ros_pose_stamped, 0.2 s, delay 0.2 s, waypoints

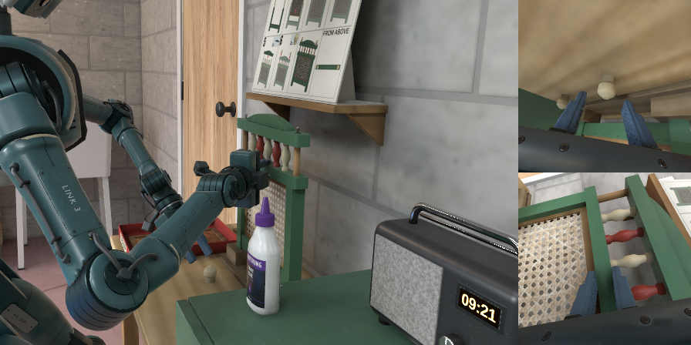R 527 -60 285, 73 69 1, -1 0 100, 22. L 414 55 62, 37 -56 -74, 82 57 -1, 50. Base. Camera 107 -1023 499, 38 90 -20, 92 -38 3
right_pose: {position: {x: 0.5267, y: -0.0597, z: 0.2849}, orientation: {x: 0.276, y: 0.648, z: 0.651, w: 0.284}}
right_gripper: {position: 0.0216}
left_pose: {position: {x: 0.4136, y: 0.0553, z: 0.0622}, orientation: {x: 0.431, y: 0.828, z: -0.172, w: 0.314}}
left_gripper: {position: 0.0503}
base: {forward: 0.0000, left: 0.0000, turn_left: 0.000}

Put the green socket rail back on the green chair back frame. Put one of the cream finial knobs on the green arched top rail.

right_pose: {position: {x: 0.5268, y: -0.0596, z: 0.2849}, orientation: {x: 0.277, y: 0.647, z: 0.652, w: 0.284}}
right_gripper: {position: 0.0376}
left_pose: {position: {x: 0.4131, y: 0.0563, z: 0.0626}, orientation: {x: 0.430, y: 0.828, z: -0.172, w: 0.314}}
base: {forward: 0.0001, left: 0.0000, turn_left: 0.000}
